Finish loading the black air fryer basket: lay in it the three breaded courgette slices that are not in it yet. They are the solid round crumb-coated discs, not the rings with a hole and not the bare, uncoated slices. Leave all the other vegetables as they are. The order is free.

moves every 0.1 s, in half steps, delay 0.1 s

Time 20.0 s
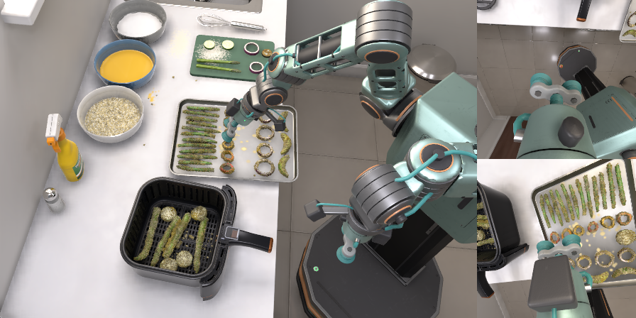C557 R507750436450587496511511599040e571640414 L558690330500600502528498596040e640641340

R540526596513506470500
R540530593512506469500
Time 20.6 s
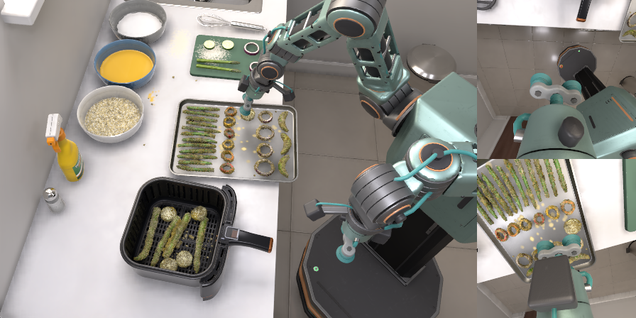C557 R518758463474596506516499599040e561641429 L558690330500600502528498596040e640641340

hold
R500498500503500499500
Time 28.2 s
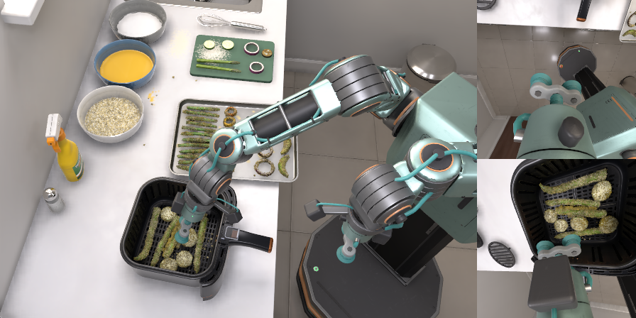C557 R481743358464589473511532594040e563655393 L558690330500600502528498596040e640641340

R502428497485500526500
R502438497489500519500
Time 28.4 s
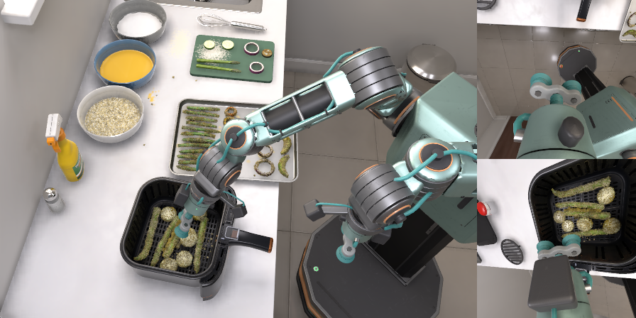C557 R481737358457585469508537592040e566653394 L558690330500600502528498596040e640641340

R501454496494500513500
R499478497497500505500
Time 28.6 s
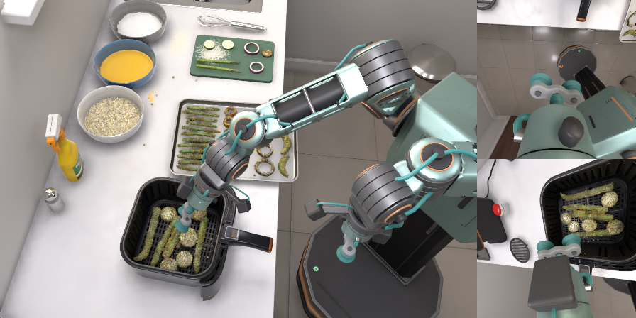C557 R481730357452581466505541591040e571650395 L558690330500600502528498596040e640641340

R498494499
hold
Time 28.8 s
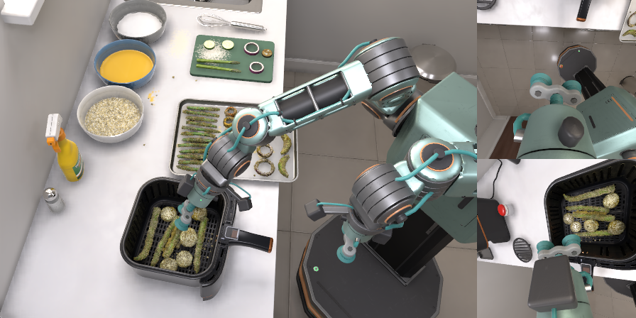C557 R481729357451580465505542591040e573648395 L558690330500600502528498596040e640641340

hold
hold
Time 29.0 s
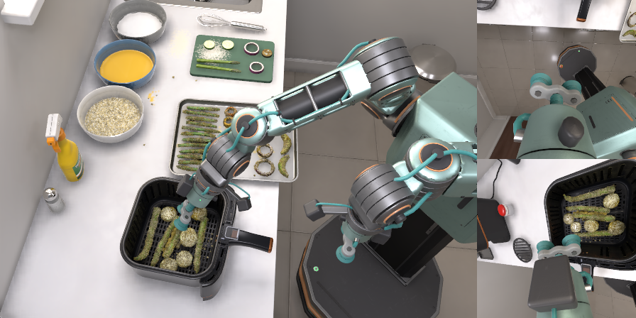C557 R481729357451580466505542591040e572649395 L558690330500600502528498596040e640641340

hold
hold
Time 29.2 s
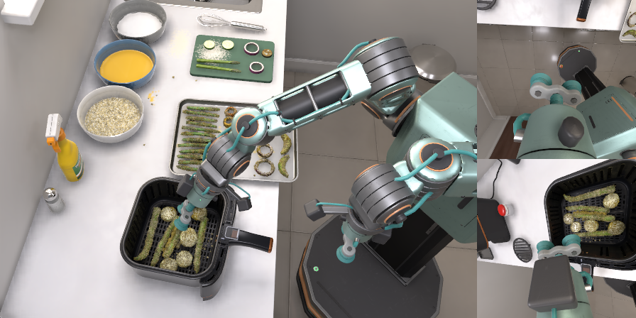C557 R481729357451580466505542591040e572649395 L558690330500600502528498596040e640641340

hold
hold
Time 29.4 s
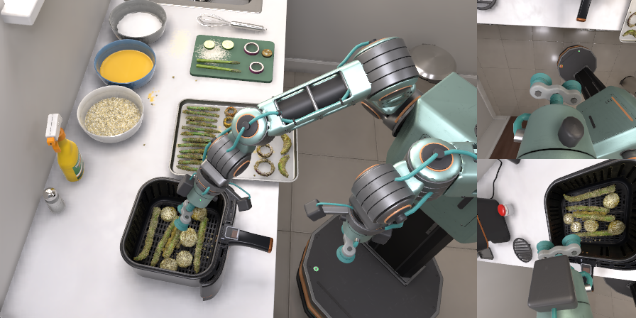C557 R481729357451580466505542591040e572649395 L558690330500600502528498596040e640641340

hold
hold
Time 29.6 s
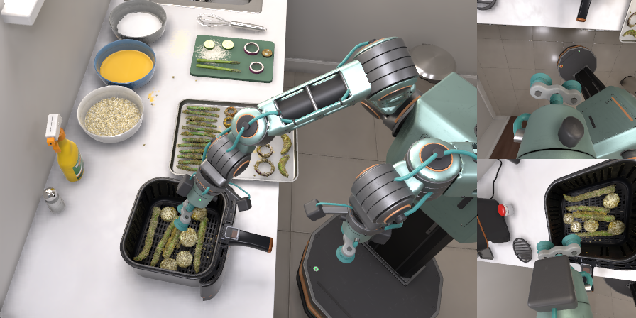C557 R481729357451580466505542591040e572649395 L558690330500600502528498596040e640641340

hold
hold
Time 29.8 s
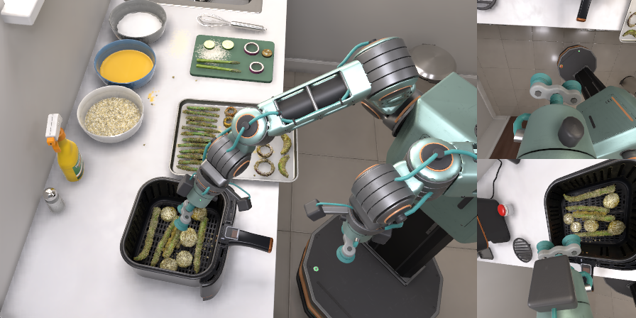C557 R481729357451580466505542591040e572649395 L558690330500600502528498596040e640641340

done
